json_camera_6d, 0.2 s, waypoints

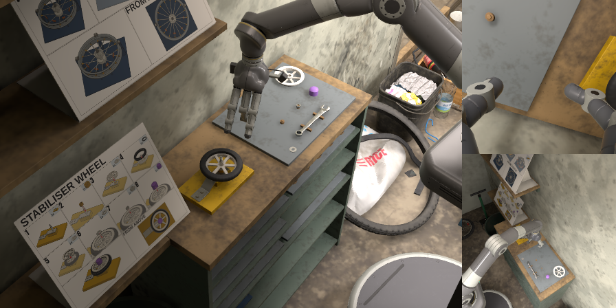R 59 -138 1912, 0 70 72, -33 68 -66, 78, tips 0 -58 176, 30 122 160, 0 43 174, -30 124 157. Camera 1424, 0 -69 -73
{"arm": {"position": [0.059, -0.138, 1.912], "rotation": [0.945, 0.238, -0.226, -0.328, 0.676, -0.660], "gripper": 0.078, "thumb": [0.000, -0.058, 0.176], "index": [0.030, 0.122, 0.160], "middle": [0.000, 0.043, 0.174], "ring": [-0.030, 0.124, 0.157]}}

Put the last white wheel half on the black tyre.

{"arm": {"position": [0.105, -0.196, 1.986], "rotation": [0.920, 0.284, -0.268, -0.391, 0.662, -0.639], "gripper": 0.045, "thumb": [0.000, -0.042, 0.165], "index": [0.030, 0.124, 0.158], "middle": [0.000, 0.025, 0.160], "ring": [-0.030, 0.125, 0.157]}}
